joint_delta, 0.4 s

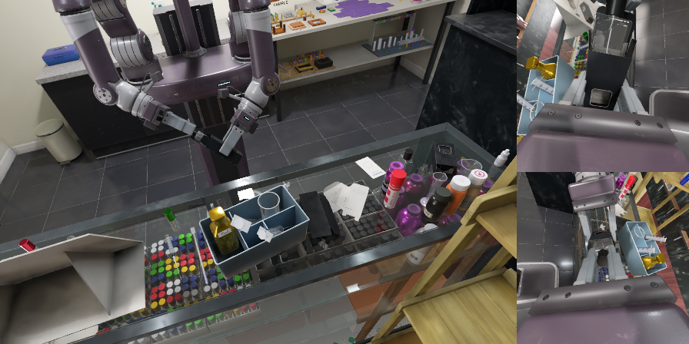R joints 10 18 21 132 97 54 -27, 378 -63 225, 31 76 -57, 87 1 49, 21. L joints -2 11 56 102 110 48 -25, 412 17 153, 34 -72 -61, -88 -1 -48, 55. Torso joints 941. Base. Camera 1073 14 682, -70 10 -70, 24 96 -11

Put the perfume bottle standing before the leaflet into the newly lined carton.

R484513508487522500489494 L500501500499499500501496 B500500500
